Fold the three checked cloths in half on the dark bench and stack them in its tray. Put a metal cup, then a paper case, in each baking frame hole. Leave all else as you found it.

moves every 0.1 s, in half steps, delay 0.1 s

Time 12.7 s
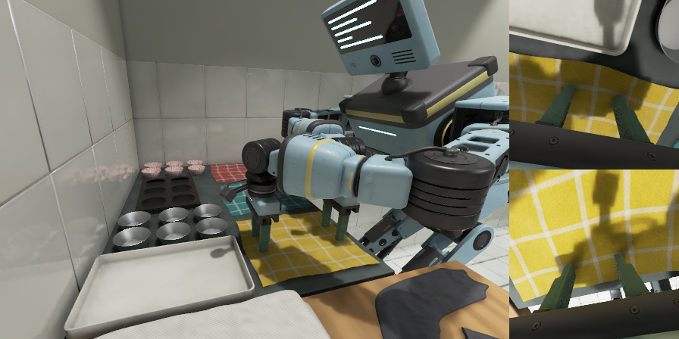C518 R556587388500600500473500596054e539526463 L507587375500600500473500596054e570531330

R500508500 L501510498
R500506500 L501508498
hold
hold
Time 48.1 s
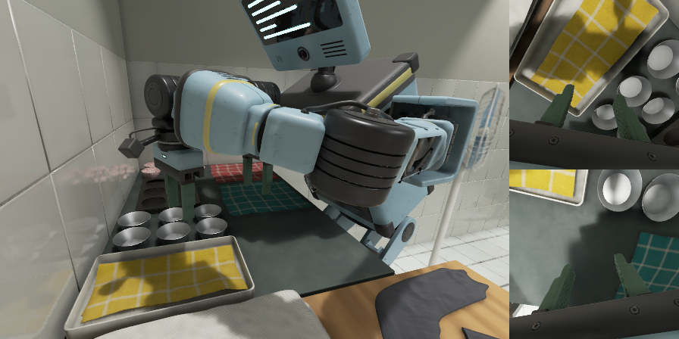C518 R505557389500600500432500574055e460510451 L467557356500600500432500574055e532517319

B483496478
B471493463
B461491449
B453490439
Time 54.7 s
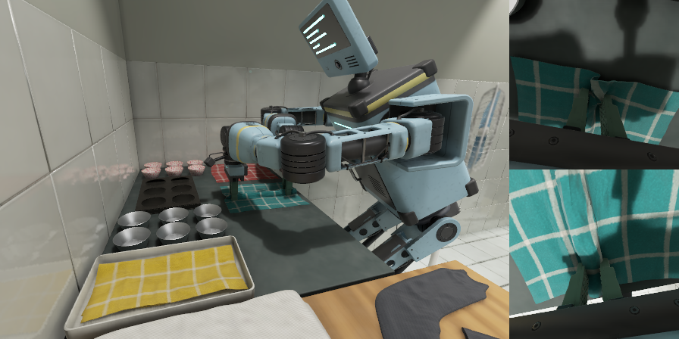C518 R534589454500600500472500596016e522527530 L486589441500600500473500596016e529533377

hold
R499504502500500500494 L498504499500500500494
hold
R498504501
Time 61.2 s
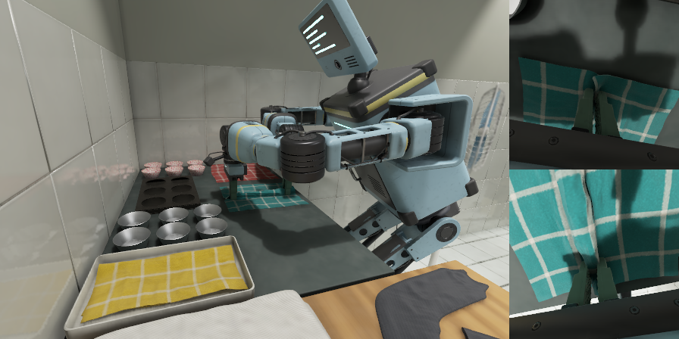C518 R534587454500600500472500596010e522526530 L486587440500600500473500596002e529532377

R501470498 L501468498
R503466497 L501466496
R504460495 L502462494
R502456492 L502458494
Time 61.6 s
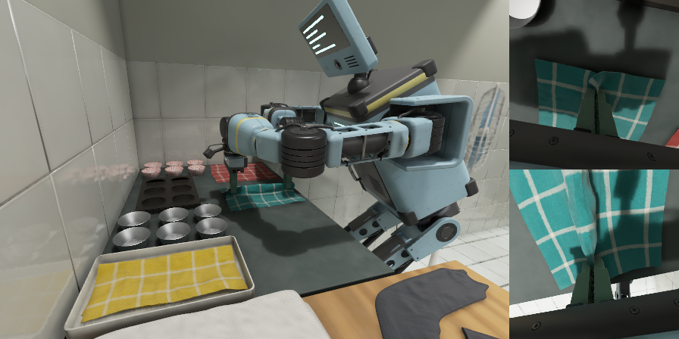C518 R534580454500600500472500596003e522524529 L486580440500600500473500596002e529529377

R503456490 L503456490
R504456487 L503456488
R505456483e502468486 L505456485
R506458481 L506458481
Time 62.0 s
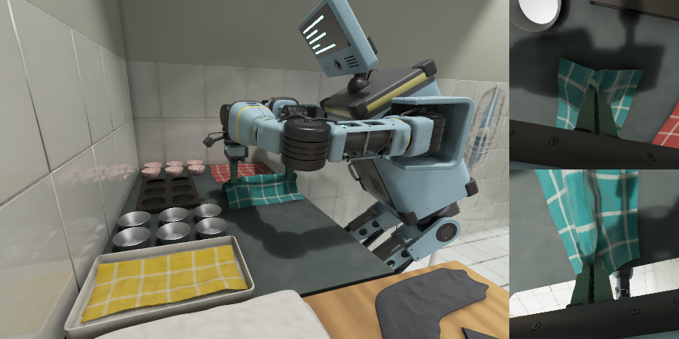C518 R535570451500600500472500596003e522517526 L487570437500600500473500596002e529523374

R507460477 L507460477
R509466476 L507466475
R508468473 L508468473
R508472471 L508472471
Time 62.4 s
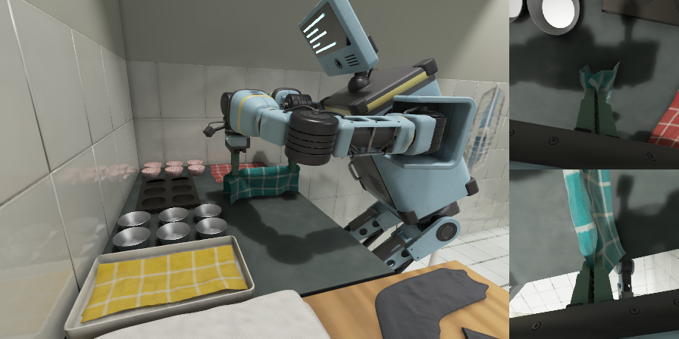C518 R537562446500600500472500596003e523512521 L488562432500600500473500596002e531520370

R509480469 L508478471
R508484471 L508484471
R508488471 L507490471
R508492473 L507492471
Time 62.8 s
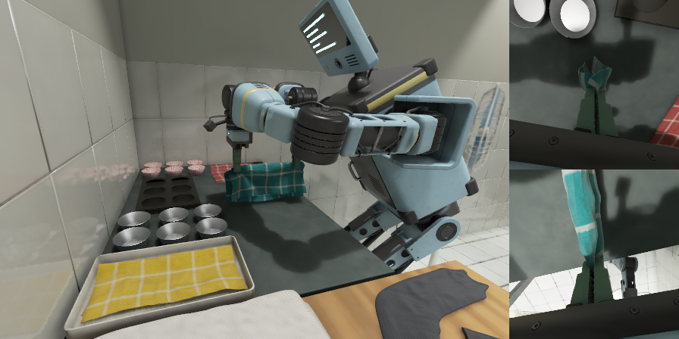C518 R538558439500600500472500596003e524510514 L490558426500600500473500596002e534518365

R507496475 L507494475
R506498479 L506496481
R505498485498502499500 L505498485
R503500488 L503500488
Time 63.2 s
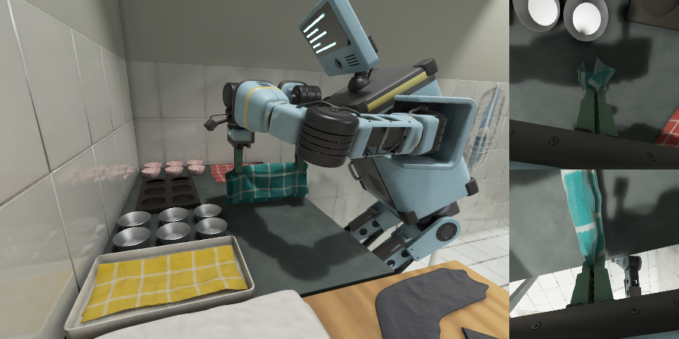C518 R540557435500600500473500596003e525510510 L491557421500600500473500596002e536518361

R502500494500500500500
hold
L500500500
hold
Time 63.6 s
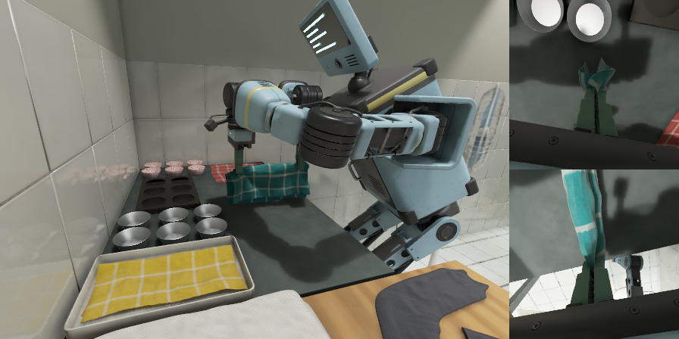C518 R540557434500600500473500596003e525510509 L491557420500600500473500596002e536518360

hold
hold
hold
hold
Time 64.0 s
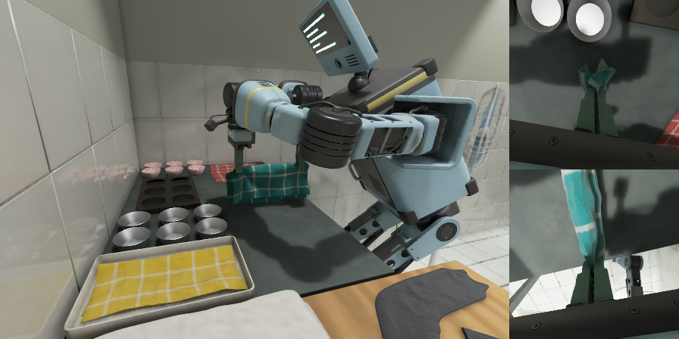C518 R540557434500600500473500596003e525510509 L491557420500600500473500596002e536518360

hold
hold
hold
R499502502 L499502502
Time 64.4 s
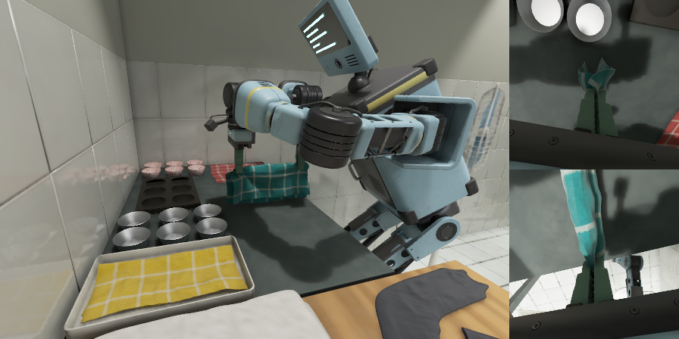C518 R540557434500600500473500596003e525510509 L491557420500600500473500596002e536518360

R499506504 L499504504
R498508506 L498508508498500499500
R498510508498500499500 L497510510
R497510512 L497512512496500499500
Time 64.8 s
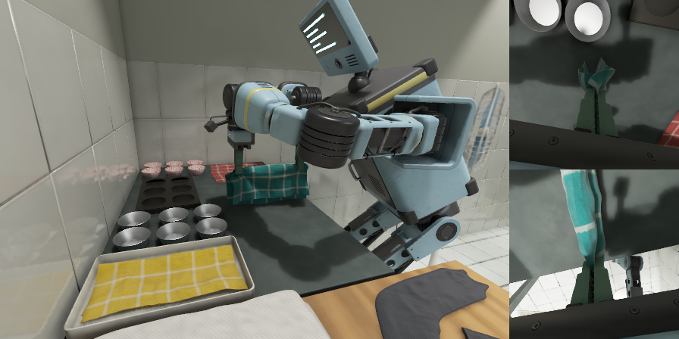C518 R540559435500600499473501596003e525511510 L491559422501600499473501596002e535519361

R496512513498500499500 L496512513
R495514517 L495514515496500501500
R494516519498500499500 L495516517496500501500
R494518521 L493518523496500499500
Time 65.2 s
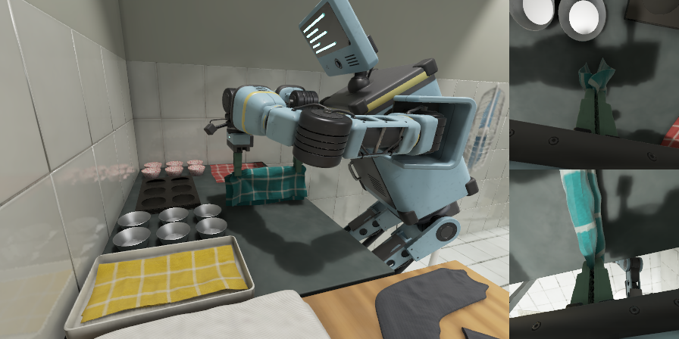C518 R539562439500600498473502596003e523513515 L490562425501600496473504596002e533520365

R493520525498500499500 L493520525496500499500
R492522529498500499500 L492522529496500499500
R491522531498500499500e494508540 L492524529496500499500
R491524531497500497500 L491524531494500498500
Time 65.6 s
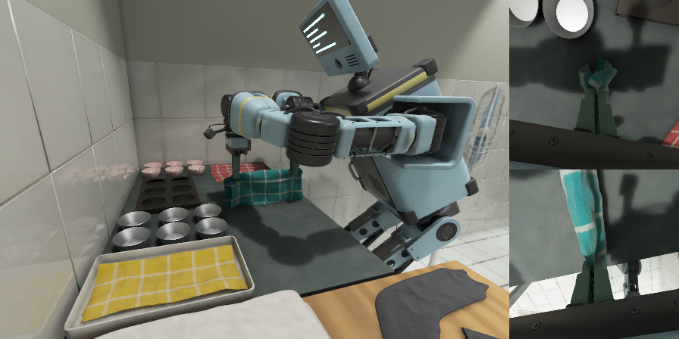C518 R537566445501600497473504596003e522516522 L488566431502600493473507596002e530521372

R491526531 L491526531
R491528531498500499500 L490528533496500499500
R491528531 L491530531496500499500
R491530531498500499500 L492528529494500498500
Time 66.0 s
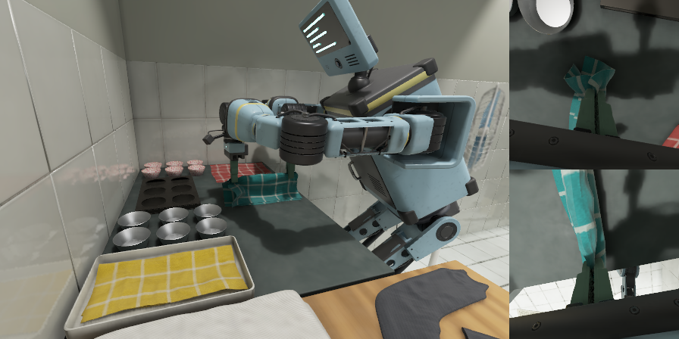C518 R535572451501600495473505596003e522519530 L486572438503599490473511596002e527523380

R492530529 L492528529
R492530527498500499500 L492530527496500501500
R493528523498500499500 L495530524496500501500
R494526521498500499500 L494528521496500499500
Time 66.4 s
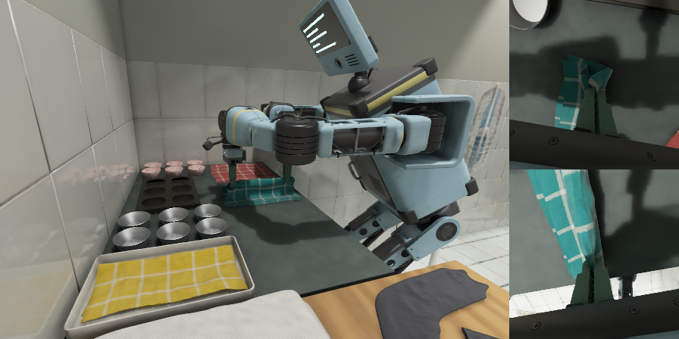C518 R533579457502600493473507596003e522524537 L485579443504599486473514595002e526526387

R494526519 L495526517
R495524515498500499500 L495524515498500499500
R497522512 L497520512498500499500
R497518510 L497516510498500499500
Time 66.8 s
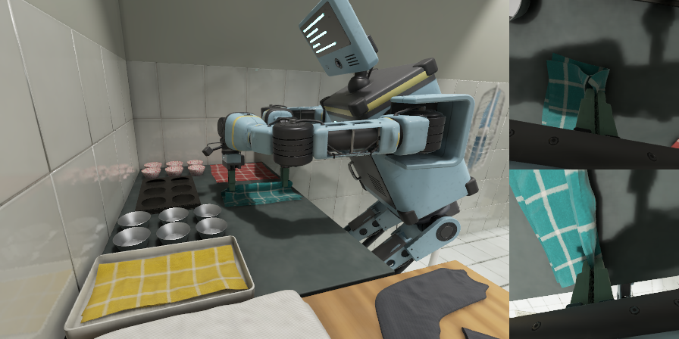C518 R532584461502600492473508596003e523527541 L484584447505599484473516595002e525528392

R498514508 L498514508498500499500
hold
hold
L500500500
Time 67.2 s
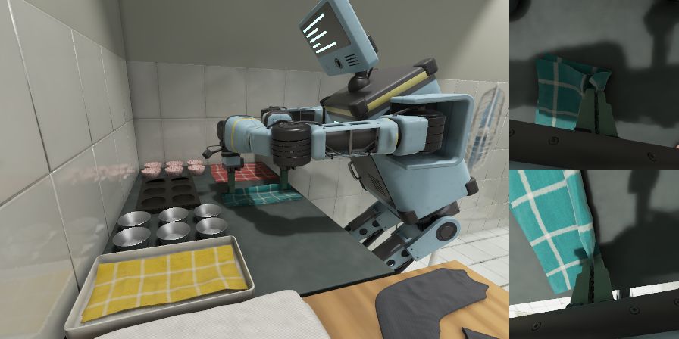C518 R532586461502600492473508596003e523528542 L484586448505599484473517595002e525529394

hold
L500500500
R501494498 L501494498
R501486496 L501486496
R502480494 L502478494
R502474492 L502474492
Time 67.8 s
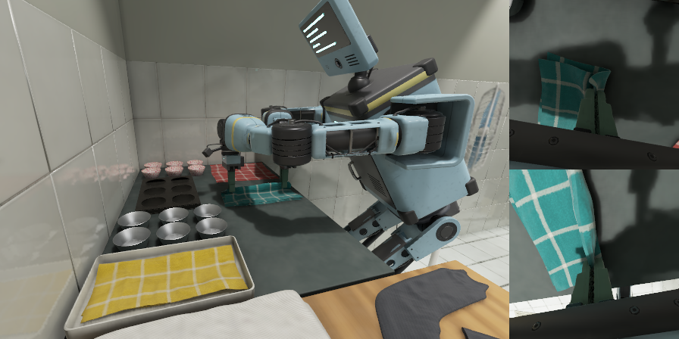C518 R532583461502600492473508596003e523527542 L484583447505599484473517595002e525528393

R501468488e496476493 L503468490
R502464486 L501464488
R503460484 L503458484
R503454482 L503454484e500468487
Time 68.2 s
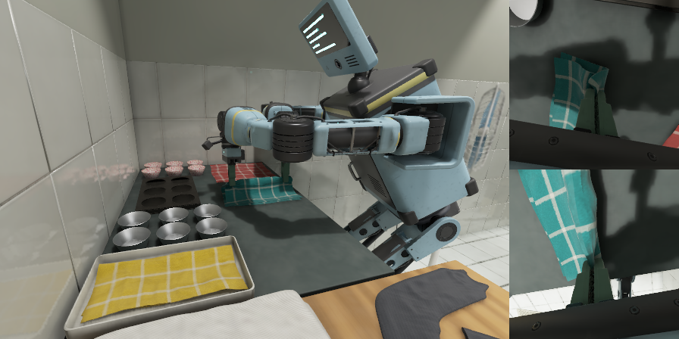C518 R533575458502600492473508596003e522522539 L484575444505599484473517595002e525524390

R502450478498502499500 L501452482500504500500e503456482
R501450475496506499500 L500450479502508501500e507450477
R496448470492512500500 L496446478503512503500
R495448467490516499500 L494448477505516504500
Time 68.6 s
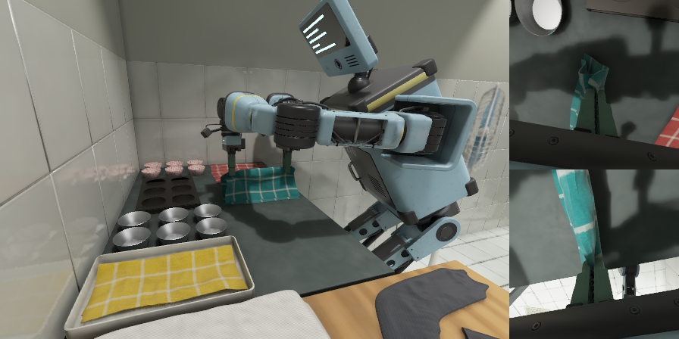C518 R533564453502599489477511597003e522517535 L484564440503599485478515596002e526515385

R490448464490518499500 L490448478507518504500
R487450461490520499500 L483450478507520504500
R483454458487520500500 L479454479507520504500
R478458456487518500500 L477458479507518504500
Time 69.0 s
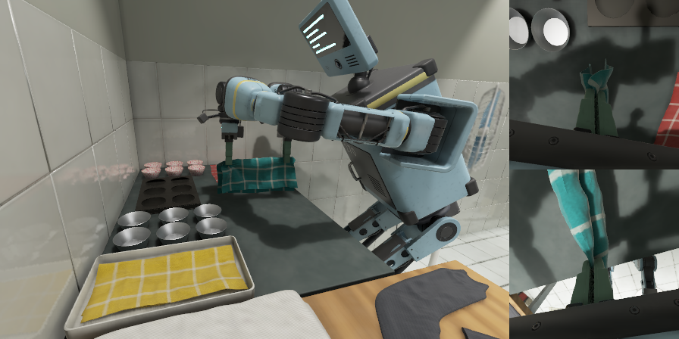C518 R530553444500598481492519598003e522512530 L481553435498599490491510599002e528510380

R472464454490518499500e503480474 L472464481505518506500e503492490
R468468453490518499500e502486486 L466468482505518506500e503488497
R464474452489516501500e503488470 L463476485505516504500e501486502
R462480453491514502500 L460480488507516504500
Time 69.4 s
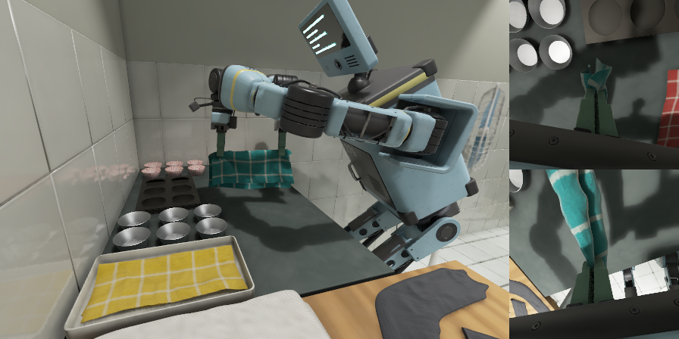C518 R523547434498596473504527596003e523509524 L474547432494600495504505600002e529508379

R461486455494514500500 L459486492505514504500
R460492457492512500500 L459492492505512504500
R462494460492510500500 L460496494503512505500
R465498465494510500500 L464498496503510503500
